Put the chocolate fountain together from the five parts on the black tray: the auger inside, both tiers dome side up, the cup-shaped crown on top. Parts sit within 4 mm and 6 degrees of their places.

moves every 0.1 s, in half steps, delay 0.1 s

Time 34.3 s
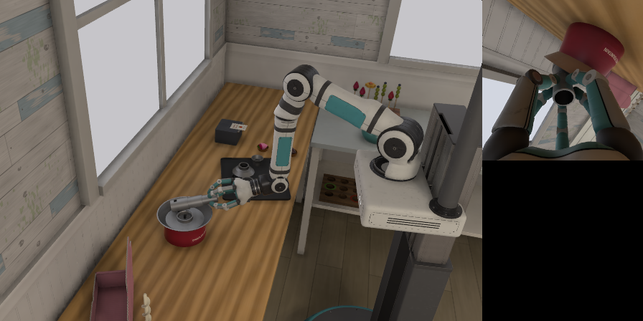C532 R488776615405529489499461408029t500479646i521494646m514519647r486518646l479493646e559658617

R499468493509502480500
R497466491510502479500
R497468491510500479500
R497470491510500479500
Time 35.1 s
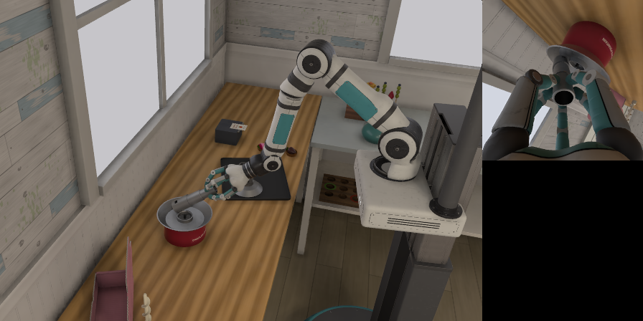C532 R487764612418558497487477403029t500479646i521494646m514519647r486519646l479493646e565632603

R489474491509502483500
R486478491507502482500
R483478491506502483500
R485480490507502485500
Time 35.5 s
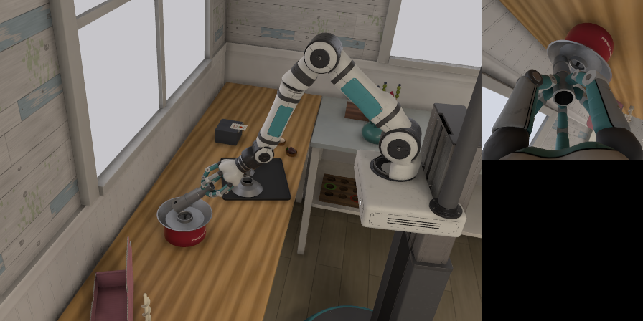C532 R483760610428570503483486403029t500480646i521494646m514519647r486519646l479494646e569623595

R485482493506504483500
R482482493504504485500
R482482493504504485500
R483482491504504485500
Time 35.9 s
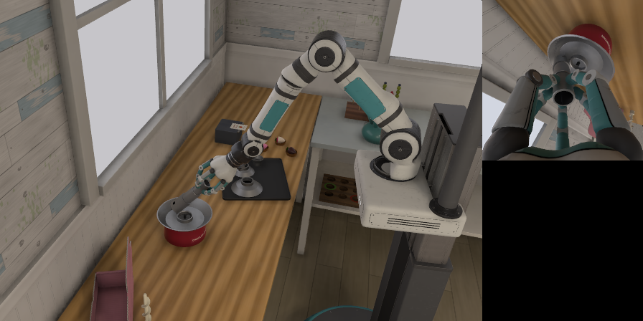C532 R480757608437577507479492403029t500480646i521494646m514519647r486519646l479493646e570621591

R482482493503504483500t500518490i476506486r518483486
R482482495502506484500
R480484497502506484500
R479486495502506484500
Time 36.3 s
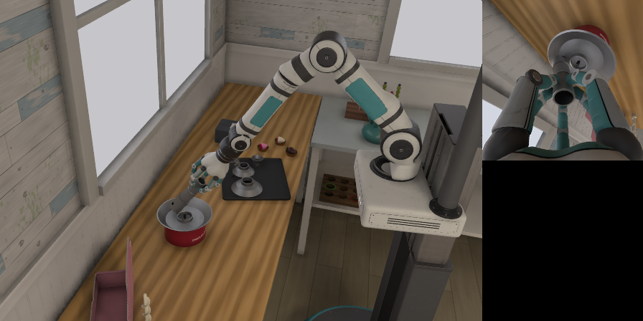C532 R476754607447584511474497403029t500479646i521493646m514519647r487519646l479494646e570620588

R480486497500506486500
R480486500499506484500
R480482500497506486500
R479478498497508486500
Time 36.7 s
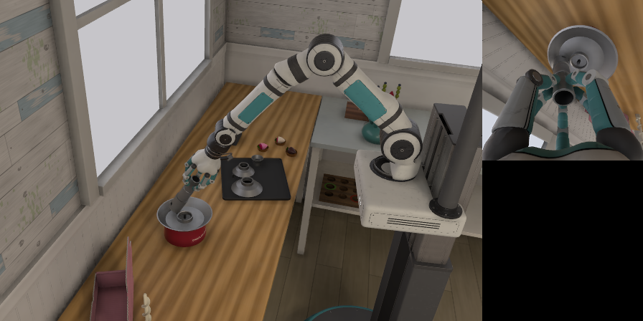C532 R471752606459590513470500405029t500479646i521493646m514519647r487519646l479494646e568622586

R480474500497508486500
R480476503496508487500i476508485
R483480503495508486500
R486482500495506483500
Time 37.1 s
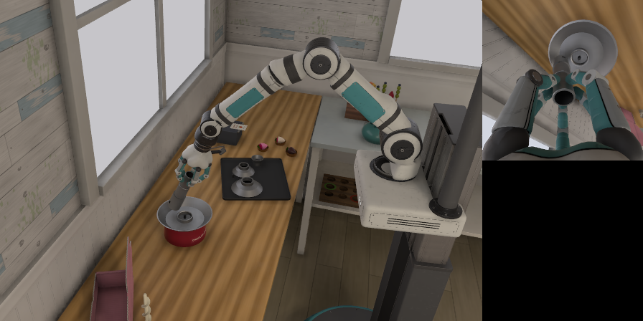C532 R467747606470595512464501407029t500480646i521493646m514519647r487519646l479494646e566624585

R492486491493506482500
R497490486492506483500
R502492484492504483500
R503492483492502483500
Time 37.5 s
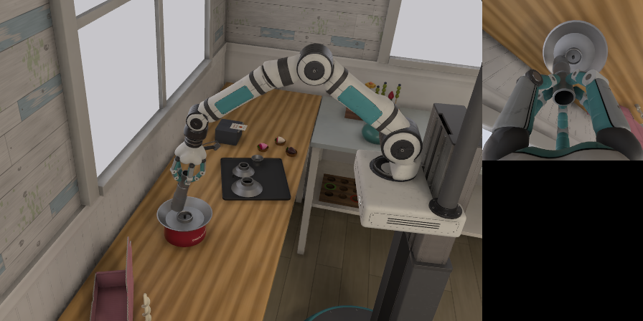C532 R465745604484598508460501408029t500480646i521493646m514519647r487519646l479494646e562629585

R502494487492504483500
R499494493493504484500
R499496499495502489500
R497496503493502493500
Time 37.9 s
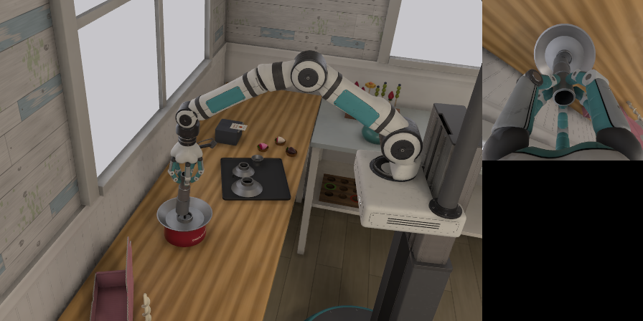C532 R465745601496600503458501409029t500480646i521493646m514519647r487519646l479494646e558635585

R499496504496502496500
R499498504497502497500
hold
Rt501518491i476508485m482478484l523506486
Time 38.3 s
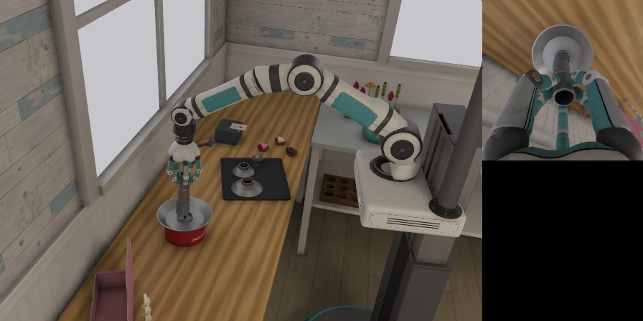C532 R464745601500600500457500410029t500480646i521493646m514519647r487519646l479494646e556638586

hold
hold
R503498503500500497500
R501500504499500496500
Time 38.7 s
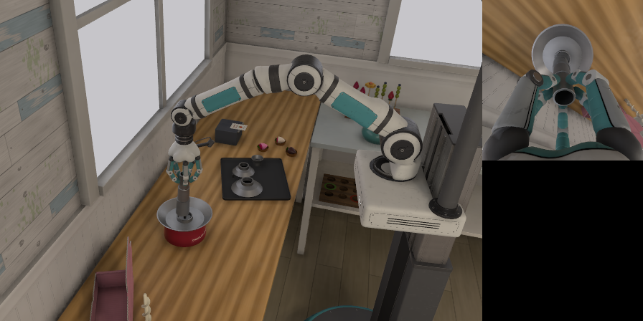C532 R464745601500600500457500410029t500480647i521494646m514519647r486519646l479494646e556638586

R500504503496500496500
R503504503497500494500
R501502504497500494500
R501502501
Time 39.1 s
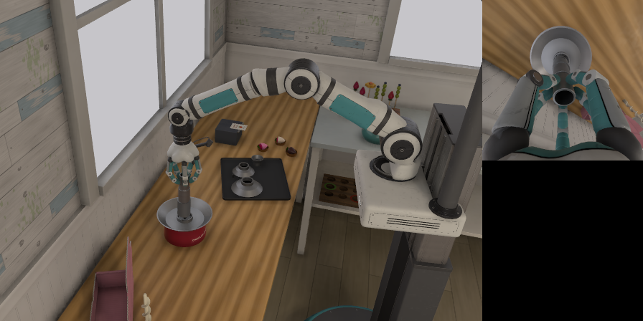C532 R464746602504600498457500410029t500480647i521494646m514519647r486519646l479494646e554642587

R501502501499500499500
hold
R503496503
hold
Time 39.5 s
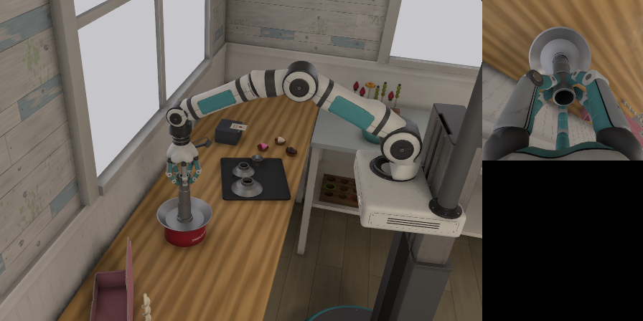C532 R464747602506600497457500410029t500480647i521494646m514519647r486519646l479494646e553644588

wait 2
R503498500
R503502500
R503504500499500499500
R501506501
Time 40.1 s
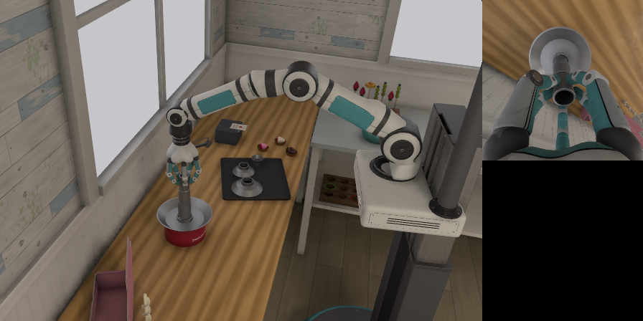C532 R464747602506600497457500410029t500480647i521494646m514519647r486519646l479494646e553644588

R501508501
R503508500
R503508500
R504508501
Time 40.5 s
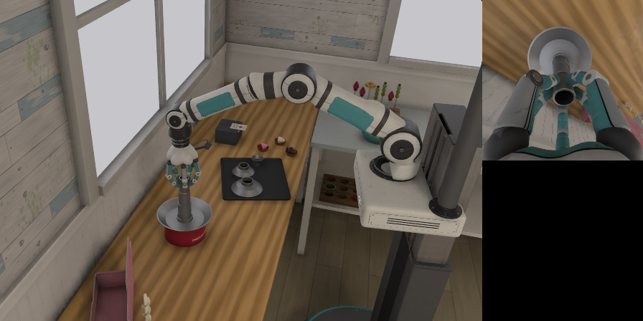C532 R464749602506600496457499410029t500480647i521494646m514519647r486519646l479494646e552646588

R503506503
hold
Rt501517491i475509485m481478483l522506487
Rt501517490
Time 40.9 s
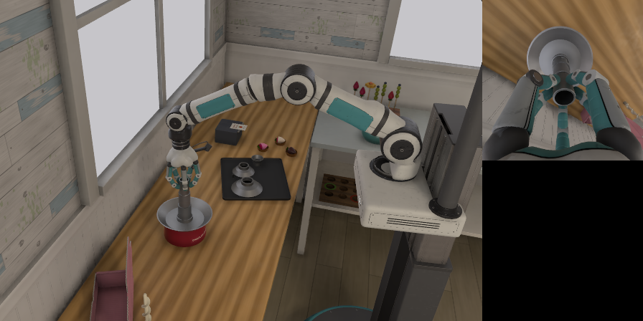C532 R464751602506600496457499410029t500480647i521494646m514519647r486519646l479494646e552646588

hold
R503498500t501509496i487504493m490488493r510491494l512503494
R503498500500498500500t500500501i500499500m500499500r501500500l501500500
Rt500499500m501500500r500501500l499500500
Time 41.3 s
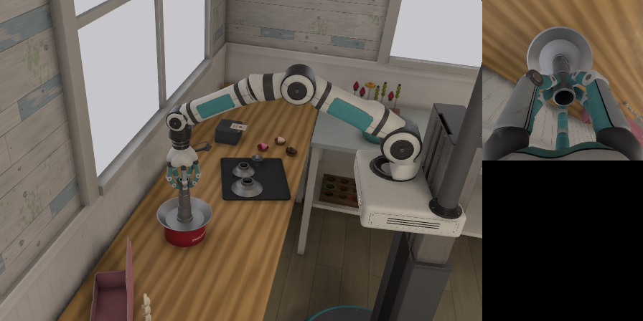C532 R464751602506600496457499410030t500480647i521494646m514520647r486519646l479494646e552646588

Ri501500500
Rt500499499i500500499m500500499r500500499l500500499
Ri501500499m500501499r500501499l499500499
R503494500t500495499i504499499m502504499r497504499l496498499
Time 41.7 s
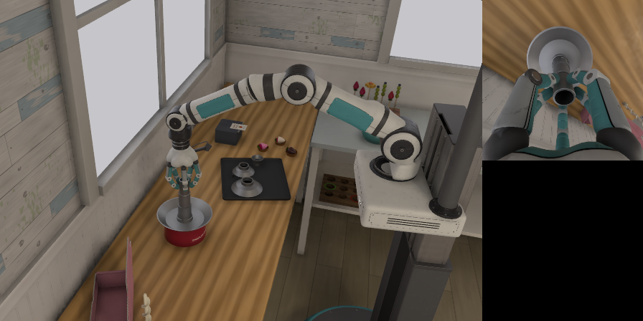C532 R464751602506600496458500409034t500477647i523493646m515521648r485521646l477493646e552646588

R503484500500502500500t500490499i509497500m504507499r494508500l491496500
R501466501t500488500i511496501m506508500r493510501l489496501
R503446503t500488500i512495501m506508500r493510501l488496501
R507442510500502500500t500489500i511496500m506508500r493509500l488496500
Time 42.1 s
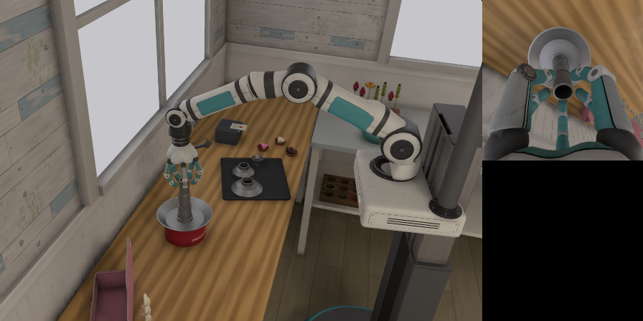C532 R464746602507600496457500410052t500467646i532490646m520527647r480529646l469490646e553645588

R514452520500504500500t500489500i511496500m507509500r493509500l489496500
R521470541500506500500t500489500i512496500m507509500r493509500l488496500
R532486564501510501500t500492500i508497500l492498500
R544500580501514501500m503504500
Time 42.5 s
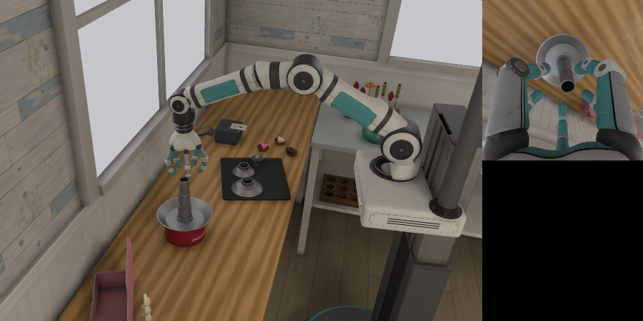C532 R468738610506600497452500412080t500453646i546485646m528538647r471540647l455485646e558638591

R550508586501516501500r499500500
R554518587501516501500r500499500
R554524584501516501500r501499500
R555528583501516501500
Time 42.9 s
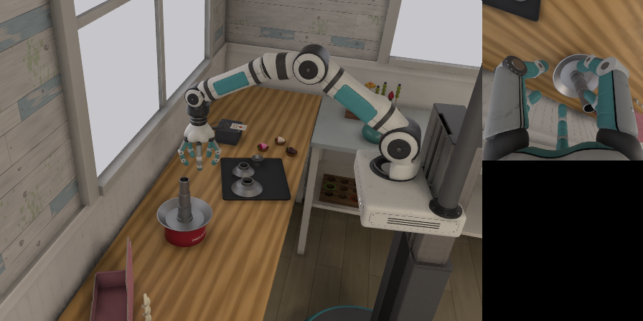C532 R478741627505600497443500418083t500451646i547485646m529540647r470540647l453485646e562634597

R557530579501516501500
R560532576501516501500
R561536574501516501500
R561538572503516503500
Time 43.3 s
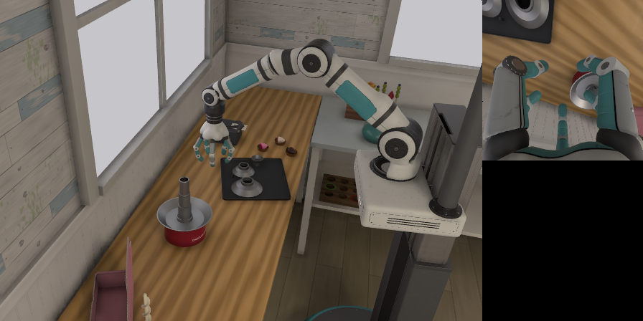C532 R490748644503600497433499425083t500451646i547484646m529540647r471540647l453485646e566632606

R561542569503516503500
R563544565503516500500
R564546563503516500500
R563550559501514501500
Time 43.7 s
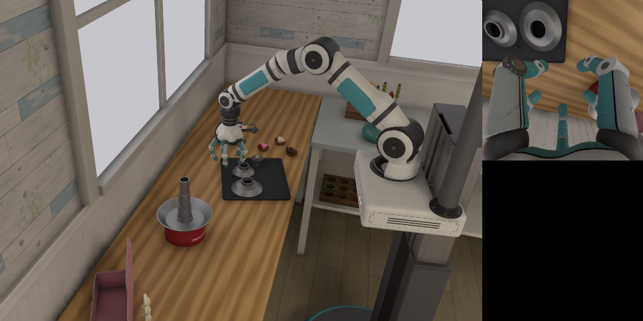C532 R504758659502600498425500434083t500451646i547484646m529540647r471540647l453485646e570633614

R563554556503514503500
R561562552504514501500
R556566546503514500500
R546570536500512500500
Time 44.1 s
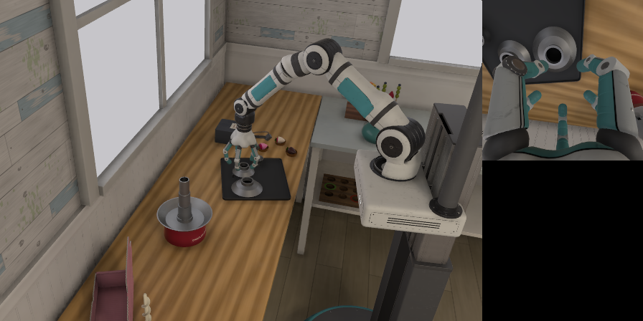C532 R517771671500600499418500443083t500451646i547484646m529540647r471540647l453485646e573637622

R531568523
R517554512503502500500
R506534503503502500500
R501518499
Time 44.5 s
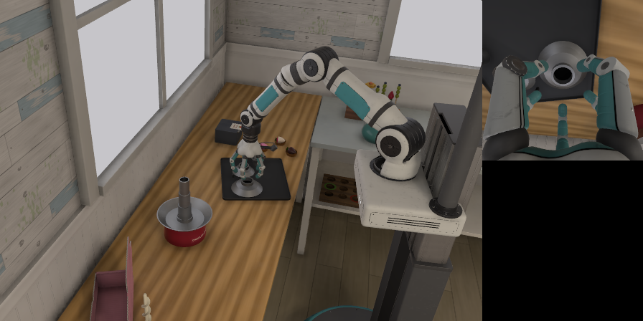C532 R523784676500600500415500447083t500451646i547484646m529540647r471540647l453485646e573646629

hold
hold
hold
hold
hold
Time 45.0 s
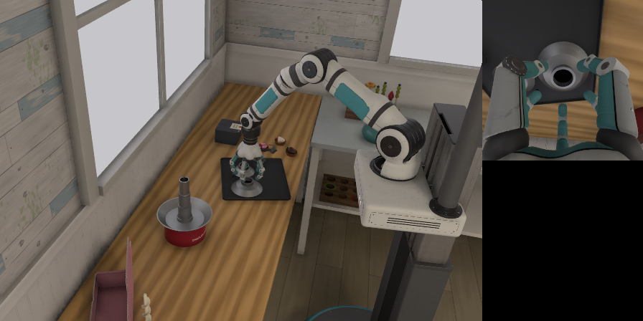C532 R522786676500600500415500447083t500451646i547484646m529540647r471540647l453485646e572647629

R501498496
hold
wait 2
R501504499t500503500i497501500m498497500r502497500l503501500
R501512499t500504500i496502500m497496500r503496500l504501500
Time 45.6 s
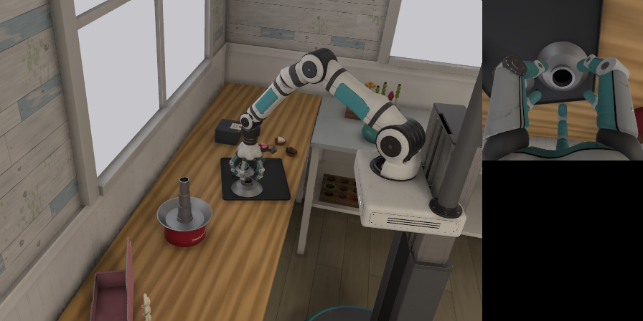C532 R522786675500600500415500447083t500451646i547484646m529540647r471540647l453485646e572647629

R503520500t500504500i496502500m497496500r503496500l504501500
R501522501t500504500i495502500m497496500r503496500l505501500
R501522499t500504500i495501500m497496500r503496500l504501500
R501520499t500504500i495501500m497496500r503496500l504501500
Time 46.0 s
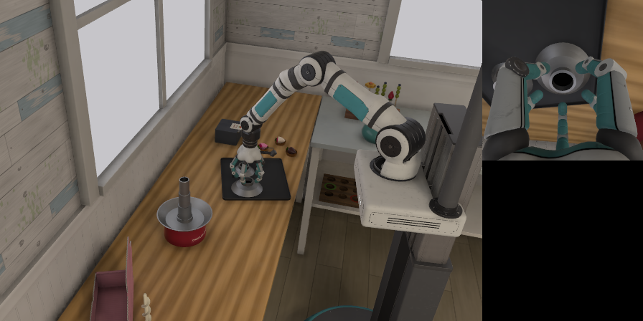C532 R522790676500600500415500447074t500455646i543486646m526536647r474536647l457486646e572651630

R501518499t500504500i495501500m497496500r503496500l504501500
R501516499t500504500i496502500m497496500r503496500l504501500
Rt500504500i496502500m497496500r503496500l504501500
R501500499t500504500i496502500m497496500r503496500l504501500
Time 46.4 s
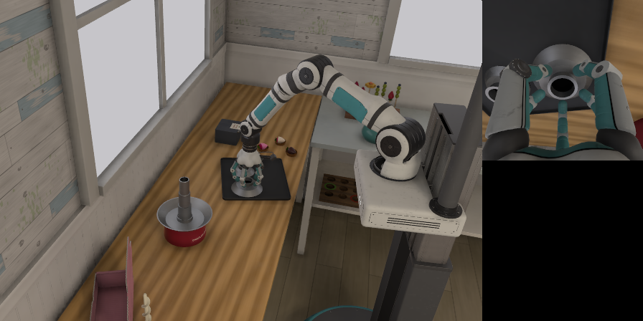C532 R522795676500600500415500447063t500460646i538488646m523531647r477532647l461487646e571654631

Rt500504500i496501500m497496500r503496500l504502500
Rt500504500i496501500m497496500r503496500l504502500
Rt500504500i496501500m497496500r503496500l504502500
Rt500504500i496501500m497495500r503496500l504501500
